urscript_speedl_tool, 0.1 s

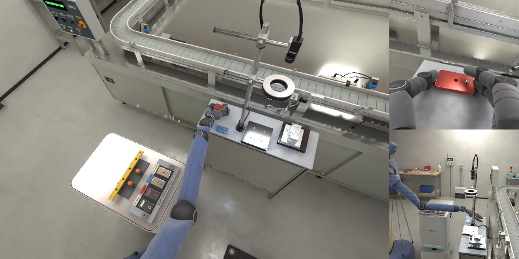R 99 1121 837, 38 44 81, 92 -13 -36, 61, tips 0 -44 176, 15 27 175, -15 51 178. Base. Camera 1111, -6 86 50, 100 7 0

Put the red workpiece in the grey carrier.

speedl(in_tool([0.058, 0.006, -0.025, 0.00, 0.00, 0.00]), a=5)
rq_move(179)
set_thumb([0.000, 0.000, 0.000])
set_index([0.000, 0.000, 0.000])
set_middle([0.000, 0.000, 0.000])
set_base([0.000, 0.000, 0.00])
